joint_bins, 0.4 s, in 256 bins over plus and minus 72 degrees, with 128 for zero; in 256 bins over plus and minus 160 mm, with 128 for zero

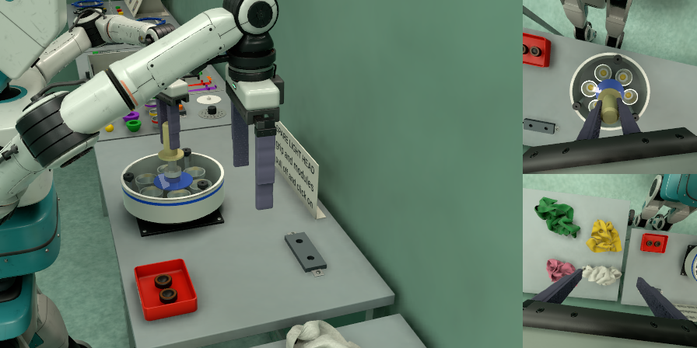R joints 145 43 -126 57 -61 115 -172, 462 -423 403, 0 0 -100, 0 100 0, 128. L joints 112 45 -95 109 -72 95 -93, 412 187 198, 0 0 -100, -39 92 0, 33. Torso joints 363. Camera 246 -1251 866, 24 85 -47, 96 -27 0

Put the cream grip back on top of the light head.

128 128 128 128 128 128 128 255 127 128 128 129 127 127 128 45 128
